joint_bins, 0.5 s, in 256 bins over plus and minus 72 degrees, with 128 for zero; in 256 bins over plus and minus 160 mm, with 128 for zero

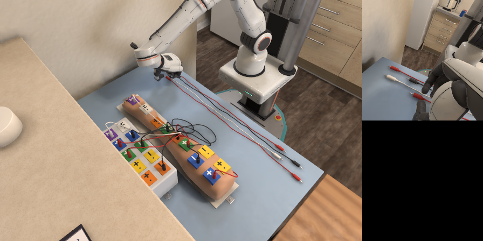R joints 13 26 96 -57 114 140, 471 -213 40, -1 -26 -96, -100 2 1, 8, tips 25 46 154, 25 88 157, 8 62 105, -14 57 94, -30 56 85. Torso joints 361. Base. Camera 1013 553 860, -39 -48 -79, -74 67 -3

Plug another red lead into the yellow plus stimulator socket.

129 126 139 133 112 135 14 128 128 128 128 128 128 128 128 128 128 128 128 128 128 128 128 128 128 128
